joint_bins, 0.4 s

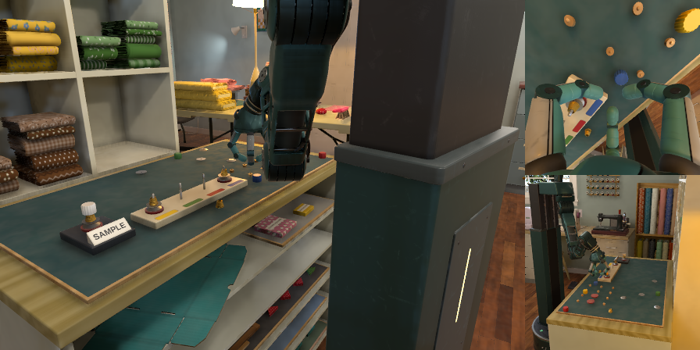R joints 39 30 103 34 -105 140, 471 -238 847, 0 0 -100, -95 -31 0, 32, tips 0 -24 136, 21 12 136, -21 12 136. Torso joints 573. Base. Camera -282 418 1145, 69 -65 -32, -68 -73 -1

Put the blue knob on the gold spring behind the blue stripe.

136 124 107 134 139 99 55 128 128 128 128 128 128 128 128 128 128 128 128 128
